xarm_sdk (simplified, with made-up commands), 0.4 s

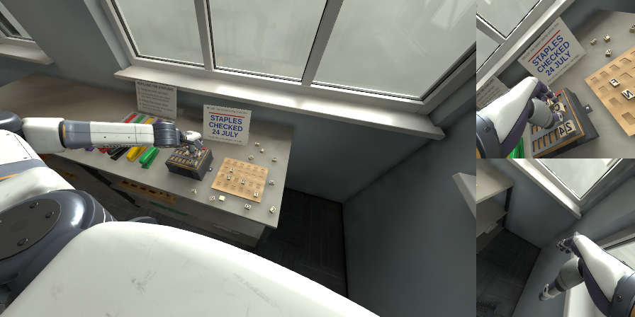R 346 -471 305, 0 0 -100, 100 0 0, 96, tips 15 -12 123, 21 106 124, 4 106 125, -13 107 122, -28 104 102. L 467 364 129, 1 0 -100, -100 -7 -1, 9, tips 15 -30 124, 15 -63 126, 7 -44 66, -10 -41 59, -21 -41 53. Base. Head 22 53. Camera 118 28 676, 56 23 -80, 38 -93 0
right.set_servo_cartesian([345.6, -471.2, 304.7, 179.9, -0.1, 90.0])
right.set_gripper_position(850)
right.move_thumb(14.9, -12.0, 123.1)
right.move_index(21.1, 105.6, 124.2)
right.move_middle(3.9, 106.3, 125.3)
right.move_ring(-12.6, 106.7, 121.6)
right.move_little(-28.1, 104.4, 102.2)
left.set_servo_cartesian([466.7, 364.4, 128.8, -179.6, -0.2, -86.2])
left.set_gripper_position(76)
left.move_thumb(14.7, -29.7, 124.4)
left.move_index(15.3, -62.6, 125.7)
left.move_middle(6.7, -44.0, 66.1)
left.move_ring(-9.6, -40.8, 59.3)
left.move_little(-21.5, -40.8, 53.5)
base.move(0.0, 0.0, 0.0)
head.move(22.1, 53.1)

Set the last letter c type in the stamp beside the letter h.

right.set_servo_cartesian([346.3, -471.3, 304.4, 180.0, 0.0, 90.0])
left.set_servo_cartesian([466.2, 365.3, 124.3, -179.8, -0.1, -85.9])
left.set_gripper_position(0)
left.move_thumb(15.0, -35.3, 123.0)
left.move_index(16.1, -56.7, 124.2)
left.move_middle(6.6, -43.9, 65.9)
left.move_ring(-9.7, -40.9, 59.2)
left.move_little(-21.1, -40.3, 54.1)
